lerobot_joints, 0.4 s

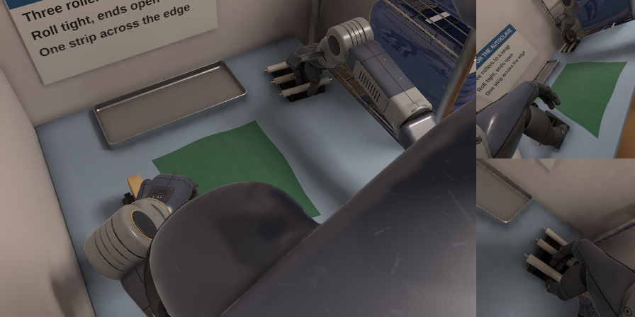R joints 7 32 -7 68 0 -63 5, 628 -224 876, 0 0 -100, 100 -8 0, 26, tips 15 26 124, 23 68 125, 6 67 125, -10 40 66, -21 39 60. L joints 11 -9 10 129 39 -89 -46, 365 182 973, 15 -10 -98, -80 57 -18, 40, tips 15 -19 124, 23 -74 125, 6 -74 125, -10 -40 66, -22 -39 59. Torso joints 660. Base. Camera -54 265 1643, 57 -25 -78, -44 -90 -3
{"right_j1.pos": 6.8, "right_j2.pos": 31.7, "right_j3.pos": -7.0, "right_j4.pos": 68.1, "right_j5.pos": 0.4, "right_j6.pos": -62.6, "right_j7.pos": 5.0, "right_grip.pos": 27, "right_thumb_x.pos": 15.2, "right_thumb_y.pos": 26.1, "right_thumb_z.pos": 124.2, "right_index_x.pos": 23.4, "right_index_y.pos": 67.5, "right_index_z.pos": 125.0, "right_middle_x.pos": 6.0, "right_middle_y.pos": 66.9, "right_middle_z.pos": 124.5, "right_ring_x.pos": -10.0, "right_ring_y.pos": 40.2, "right_ring_z.pos": 66.1, "right_little_x.pos": -21.4, "right_little_y.pos": 39.1, "right_little_z.pos": 59.6, "left_j1.pos": 11.5, "left_j2.pos": -8.7, "left_j3.pos": 10.1, "left_j4.pos": 129.3, "left_j5.pos": 39.1, "left_j6.pos": -89.4, "left_j7.pos": -45.6, "left_grip.pos": 41, "left_thumb_x.pos": 15.0, "left_thumb_y.pos": -19.4, "left_thumb_z.pos": 124.0, "left_index_x.pos": 23.5, "left_index_y.pos": -74.2, "left_index_z.pos": 125.2, "left_middle_x.pos": 5.8, "left_middle_y.pos": -73.9, "left_middle_z.pos": 124.8, "left_ring_x.pos": -9.7, "left_ring_y.pos": -40.1, "left_ring_z.pos": 66.4, "left_little_x.pos": -21.6, "left_little_y.pos": -39.1, "left_little_z.pos": 59.3, "t1.pos": 659.7, "forward.pos": 0.0, "left.pos": 0.0, "turn_left.pos": 0.0}

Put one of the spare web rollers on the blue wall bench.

{"right_j1.pos": 6.8, "right_j2.pos": 31.7, "right_j3.pos": -7.0, "right_j4.pos": 67.8, "right_j5.pos": 0.4, "right_j6.pos": -62.3, "right_j7.pos": 5.1, "right_grip.pos": 20, "right_thumb_x.pos": 15.2, "right_thumb_y.pos": 31.1, "right_thumb_z.pos": 124.2, "right_index_x.pos": 23.4, "right_index_y.pos": 64.5, "right_index_z.pos": 125.0, "right_middle_x.pos": 5.9, "right_middle_y.pos": 63.7, "right_middle_z.pos": 124.6, "right_ring_x.pos": -10.1, "right_ring_y.pos": 40.3, "right_ring_z.pos": 66.6, "right_little_x.pos": -20.9, "right_little_y.pos": 39.3, "right_little_z.pos": 59.3, "left_j1.pos": 11.5, "left_j2.pos": -8.6, "left_j3.pos": 10.1, "left_j4.pos": 129.3, "left_j5.pos": 39.1, "left_j6.pos": -89.4, "left_j7.pos": -45.6, "left_grip.pos": 42, "left_thumb_x.pos": 15.2, "left_thumb_y.pos": -19.2, "left_thumb_z.pos": 124.0, "left_index_x.pos": 23.6, "left_index_y.pos": -74.6, "left_index_z.pos": 125.3, "left_middle_x.pos": 5.8, "left_middle_y.pos": -74.0, "left_middle_z.pos": 124.9, "left_ring_x.pos": -9.7, "left_ring_y.pos": -40.1, "left_ring_z.pos": 66.6, "left_little_x.pos": -21.4, "left_little_y.pos": -39.1, "left_little_z.pos": 59.2, "t1.pos": 659.6, "forward.pos": -0.1, "left.pos": -0.1, "turn_left.pos": 0.0}
